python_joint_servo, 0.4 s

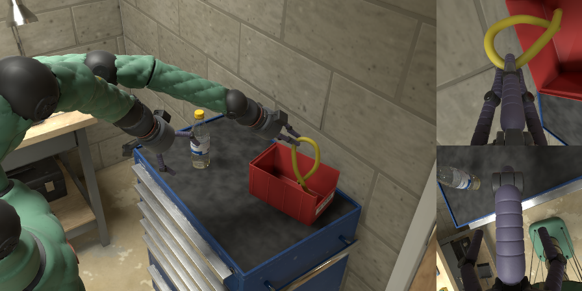R joints -24 -14 71 87 -75 26 79, 513 -20 257, 58 8 -81, 10 -99 -3, 102. L joints -17 64 22 37 -50 14 -30, 849 -108 218, 74 -26 -62, -68 -24 -70, 16. Torso joints 455. Camera 77 -843 986, 45 66 -60, 83 -56 0
right.servo_j([-0.420, -0.245, 1.232, 1.512, -1.308, 0.449, 1.377])
right.gripper.move(0.102)
left.servo_j([-0.304, 1.123, 0.388, 0.651, -0.867, 0.249, -0.528])
left.gripper.move(0.016)
torso.move(0.455)

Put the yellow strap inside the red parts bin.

right.servo_j([-0.491, -0.261, 1.636, 1.227, -1.967, 0.508, 2.025])
left.servo_j([-0.260, 1.235, 0.393, 0.565, -0.902, 0.200, -0.519])
left.gripper.move(0.000)
